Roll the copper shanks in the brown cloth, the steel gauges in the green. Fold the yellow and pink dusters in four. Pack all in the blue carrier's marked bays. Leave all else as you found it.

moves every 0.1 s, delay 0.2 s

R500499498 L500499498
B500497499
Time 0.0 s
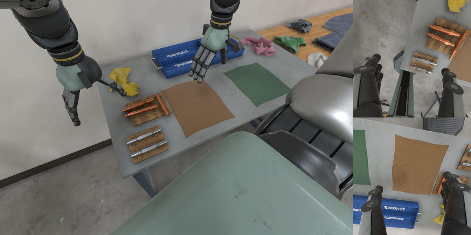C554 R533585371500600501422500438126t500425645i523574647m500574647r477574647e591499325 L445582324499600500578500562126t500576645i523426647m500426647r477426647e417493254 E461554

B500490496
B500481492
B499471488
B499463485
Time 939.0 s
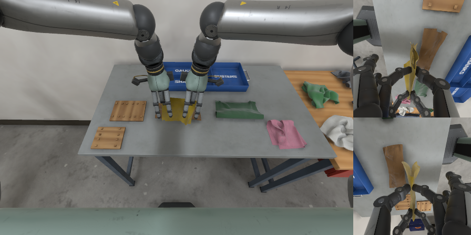C555 R516616356485599500498499400000t500489643i523578645m500506643r477577645e586528316 L490615356516599499501501600000t500511644i523422645m500493644r477423645e422518314 E500554

R500499488 L500499488
R500500476 L500499476
R501499465500499500500e513499495 L500499464500499500500e489496495
R501499459500498500500e514498494 L501499458
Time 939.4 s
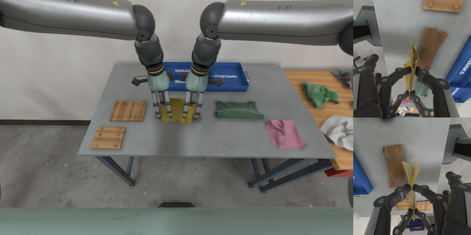C555 R516616354485599499498499400000t500489643i523578645m500506643r477577645e587528316 L490615354516599499501501600000t500511644i523422645m500493644r477423645e421518314 E500554

R500499463 L500499461500499500500
R500500472 L500499471
R500500485 L500499486
L500500496499500500500
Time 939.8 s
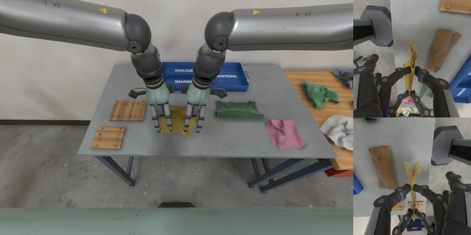C555 R516616340484599500500500400000t500489643i523578645m500506643r477577645e593527314 L490615339516599500500500600000t500511644i523422645m500493644r477423645e415516312 E500554

hold
hold
hold
hold
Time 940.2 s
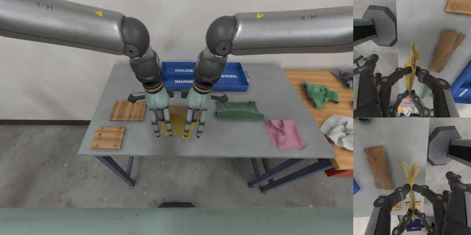C555 R516616336485599499500499400000t500489643i523578645m500506643r477577645e594527313 L490615336516599499499501600000t500511644i523422645m500493644r477423645e414516311 E500554

L500499497
R500499499
hold
hold
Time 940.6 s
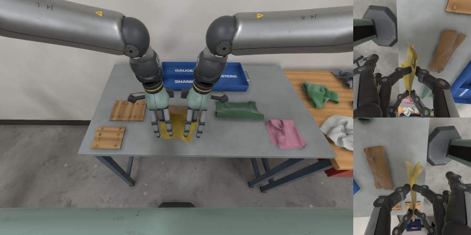C555 R516616336485599499500499400000t500489643i523578645m500506643r477577645e594527313 L490615335516599499500501600000t500511644i523422645m500493644r477423645e414516311 E500554

hold
B501499500
R500499498 B505495500
L500499499 B511489500
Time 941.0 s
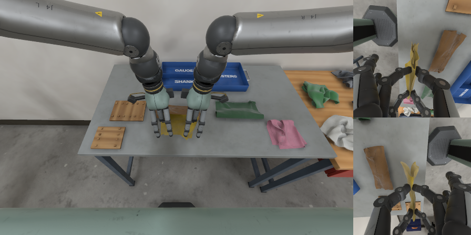C555 R516616336485599499500499400000t500489643i523578645m500506643r477577645e594527313 L490615335516599499500501600000t500511644i523422645m500493644r477423645e414516311 E500554

B517481500
B523475500
B530469500
B534464499
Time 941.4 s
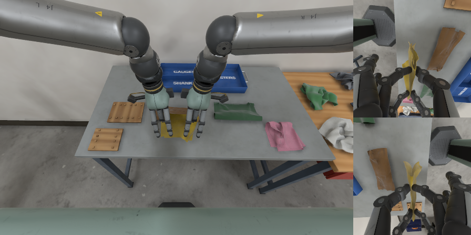C555 R516615336485599499500499400000t500489643i523578645m500506643r477577645e595528314 L491615336516599500500500600000t500511644i523422645m500493644r477423645e416516312 E500554

B537460499
B541457500
B544454500
B546451500
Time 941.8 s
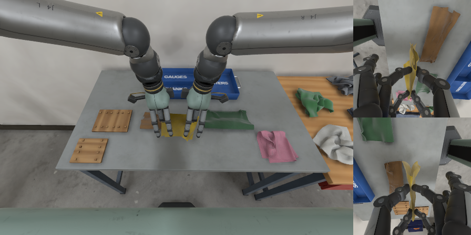C555 R516616336485599499500499400000t500489643i523578645m500506643r477577645e594528313 L491615336516599499500501600000t500511644i523422645m500493644r477423645e415516311 E500554

B546450500
B547450500
B546451499
B545453499
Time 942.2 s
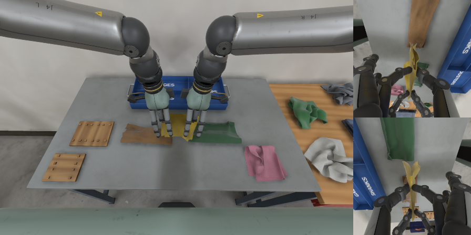C555 R516616336485599499500499400000t500489643i523578645m500506643r477577645e594527313 L491615335516599499500501600000t500511644i523422645m500493644r477423645e415516311 E500554

B542456500
B538460500
B533464500
R498498498501500500500 B529470500
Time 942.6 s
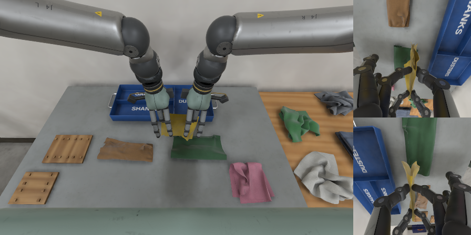C555 R515616335484599499500499400000t500489643i523578645m500506643r477577645e594527313 L490615335516599499500501600000t500511644i523422645m500493644r477423645e414516311 E500554

R498498497 B523476500
B517482499
B511488500
hold
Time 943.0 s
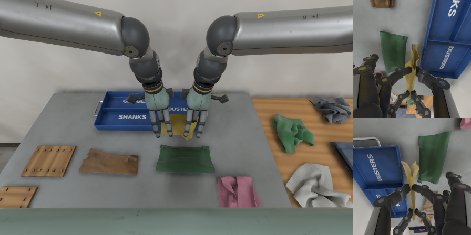C555 R515616335484599500500500400000t500489643i523578645m500506643r477577645e593527312 L490615335515599499500501600000t500511644i523422645m500493644r477423645e413516310 E500554

hold
R498499498
hold
hold
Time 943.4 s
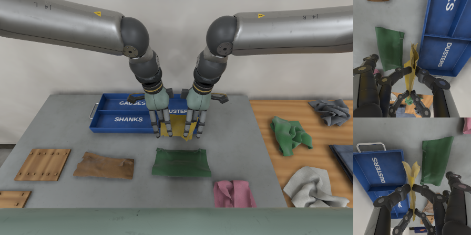C555 R515616335484599500500500400000t500489643i523578645m500506643r477577645e594527312 L490615335516599499500501600000t500511644i523422645m500493644r477423645e413516310 E500554

hold
hold
hold
hold
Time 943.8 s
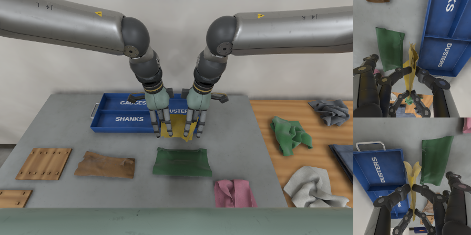C555 R516616336484599500500500400000t500489643i523578645m500506643r477577645e594528313 L490615335516599499500501600000t500511644i523422645m500493644r477423645e414516311 E500554

hold
hold
hold
hold
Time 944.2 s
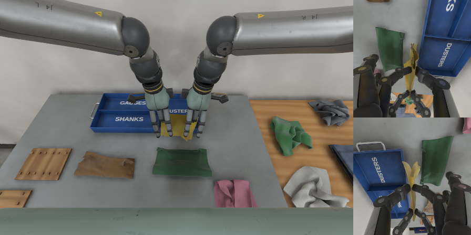C555 R516616336484599500500500400000t500489643i523578645m500506643r477577645e594527313 L490615335516599499500501600000t500511644i523422645m500493644r477423645e414516311 E500554

hold
hold
hold
hold
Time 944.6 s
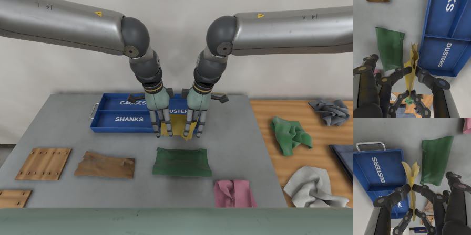C555 R516616336484599500500500400000t500489643i523578645m500506643r477577645e594527313 L490615335516599499500501600000t500511644i523422645m500493644r477423645e414516311 E500554

hold
hold
hold
hold
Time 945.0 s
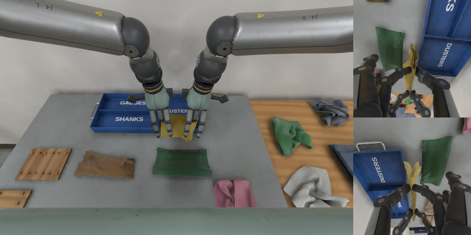C555 R516616336484599500500500400000t500489643i523578645m500506643r477577645e594527313 L490615335516599499500501600000t500511644i523422645m500493644r477423645e414516311 E500554

hold
R502507492 L502507492
R504515486 L504515486
R503521489 L504521489501501500500
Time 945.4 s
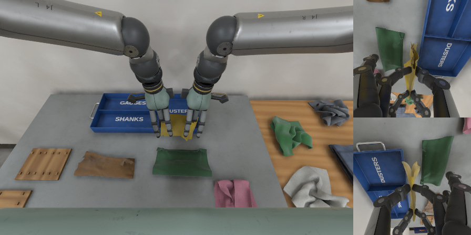C555 R516616336484599500500500400000t500489643i523578645m500506643r477577645e594527313 L490615335516599499500501600000t500511644i523422645m500493644r477423645e414516311 E500554

R502522497 L502522497
R500519504 L500519504500500500500
R499513510499500500500 L499513511499500500500
R499508518498500500500 L499509519498500500500
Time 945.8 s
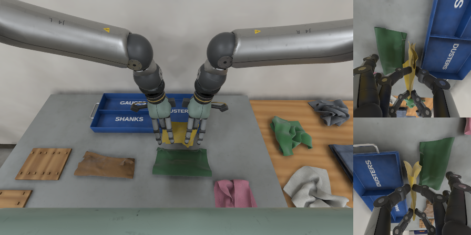C555 R517624333484599500500500400000t500489643i523578645m500506643r477577645e595533314 L492623332516599500500500600000t500511644i523422645m500493644r477423645e416521314 E500554

R499507524498500500500 L499507525498500500500
R500507526498500500500 L500506526498500499500
R500507525 L500507525e512506505
R499508523499500500500 L499508523499500500500
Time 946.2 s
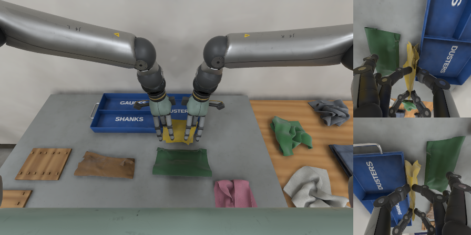C555 R517629340484599497500497400000t500489643i523578645m500506643r477577645e593536316 L492628340515599497500503600000t500511644i523422645m500493644r477423645e418525316 E500554

R499509521499500500500 L500508521
R500509521499500500500 L500510521499500500500
R500509521499500500500e482505506 L499510521499500500500
R499509521498501500500e480504506 L499509522498500500500
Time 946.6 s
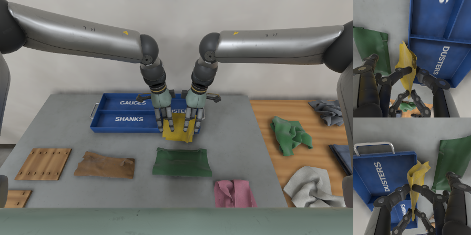C555 R516633351484599494500494400000t500489643i523578645m500506643r477577645e587538318 L492632351516599495500505600000t500511644i523422645m500493644r477423645e423527318 E500554

R499510522498501500500 L500510521498500500500
R499510521497500500500 L500510520497500500500
R500510521496500500500 L500510521496500500500
R500510521497500500500 L499510522497500500500
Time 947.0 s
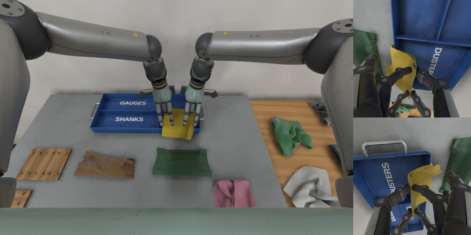C555 R516638361484598491500491400000t500489643i523578645m500507643r477577645e580540320 L491637360516598491500509600000t500511644i523422645m500493644r477423645e430532320 E500554

R500511521498500500500 L500511522498500500500
R499511523 L500512522
R499513523 L500513523
R499512520 L499511520e528527500
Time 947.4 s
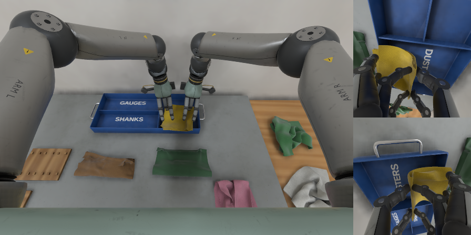C555 R516643370484598486500486401000t500489643i523578645m500507643r477577645e568545322 L491642370516598486501514599000t500511644i523422645m500493644r477423645e440538322 E500554

R499509515 L500508515e525524499
R500503508 L500505507
hold
R501499497
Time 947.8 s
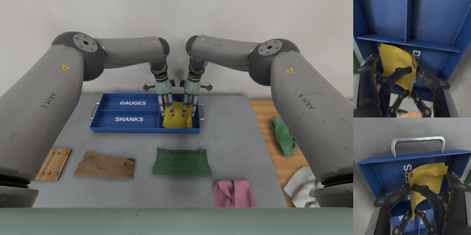C555 R516648380484598486500485401000t500489643i523578645m500507643r477577645e554551322 L491647379516598485500515599000t500511644i523422645m500493644r477423645e451547322 E500554

hold
hold
hold
hold
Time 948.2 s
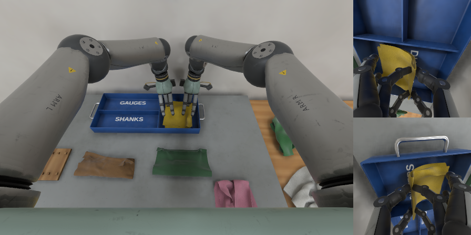C555 R516648381484598486500486401000t500489643i523578645m500507643r477577645e553551323 L492648380516598486500514599000t500511644i523422645m500493644r477423645e452548323 E500554

R501500497 L499499498
L499499498
hold
hold
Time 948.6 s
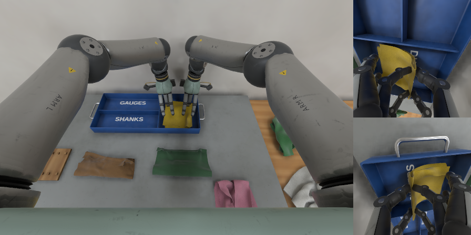C555 R516648381484598486500486401000t500489643i523578645m500507643r477577645e553552322 L491648380516598486500514599000t500511644i523422645m500493644r477423645e452548322 E500554

R501501500501500500500 L500501500501500500500
R501503503502500500500 L500504503503500500500
R500506505504500500500 L500506506504500500500
R500507507505500500500 L499507507505500500500e505515499
R501506506504500500500 L500506506504500500500e507514499
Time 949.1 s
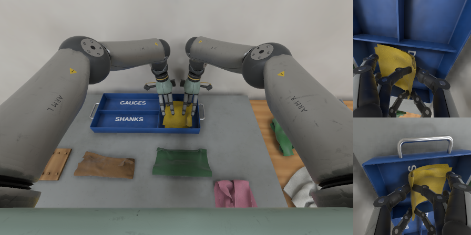C555 R516650382484598488500488401000t500489643i523578645m500507643r477577645e553552322 L492649382516598489500511599000t500511644i523422645m500493644r477423645e452549322 E500554

R501504504504500500500 L499505504503499500500
hold
R501499499 L500500498501500500500
L500499498
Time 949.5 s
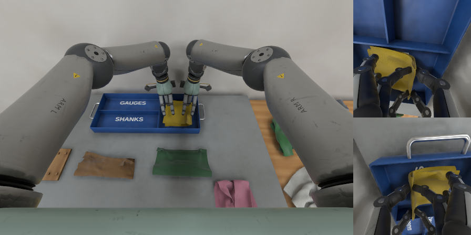C555 R517653385485599494500494400000t500489643i523578645m500507643r477577645e553554322 L492652385516599494500506600000t500511644i523422645m500493644r477423645e453552322 E500554

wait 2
Lt500488495m500515493
Rm500485493 Lt500489495m500514494r500499500
Rt500508497i500506497m500490496r500507497 Lt500492497i500494497m500509497r500493497
R501499498t500501500i500514492m500500501r500514492 L499498498t500499499i500484491m500501500r500483491
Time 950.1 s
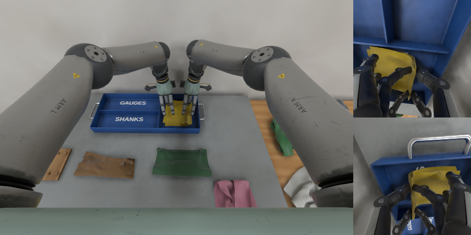C555 R517653386485599494500494400000t500489643i523578645m500507643r477577645e554554322 L492652385516599494500506600000t500511644i523422645m500493644r477423645e452553322 E500554

R501498499t500494501i500518489m500509503r500521487 L499498499501500500500t500506500i500481489m500492502r500482489
R500498499501500500500t500495501i500517489m500508503 Lt500504501i500484489m500493503r500483488
Rt500492501i500513490m500511502r500511492 Lt500507501i500489491m500490502r500491493
Rt500497501m500503501r500506495 L499498498501500500500t500503501i500495496m500496501r500494494
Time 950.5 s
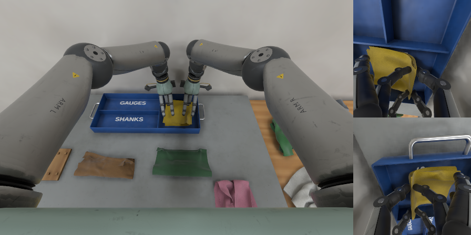C555 R517652386485599494500494400006t500486644i523593637m500510645r477594636e553554322 L492652386516599495500505600006t500513644i523406636m500490645r477406636e452552322 E500554

R501498498501501500500t500496500m500504500 Lt500505500m500495500r500497497
R501497497t500498500i500504496m500501500 L500497497501500500500t500502500m500499500
R501491494501500500500t500495500i500504496m500505500 L500491495t500505500i500496496m500496500
R501483492t500499500m500501500 L500482492502500500500t500502500i500497497m500499500
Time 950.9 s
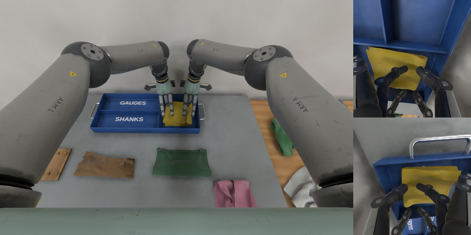C555 R517652386485599496499496400018t500481645i523599633m500517647r477602630e554554322 L491652386516599496500504600018t500518645i523400632m500483647r477398630e451552322 E500554

R501473489502500500500t500496500m500504500 L499474488t500504500i500497497m500496500
R500468486502500500500t500499500m500501500 L500469486502500500500t500501500i500497498m500499500
R501472487502500500500t500495500i500504496m500504500 L500472488t500504500m500496500
R500480490t500494500m500505500 L500479491501500500500t500506500m500494500
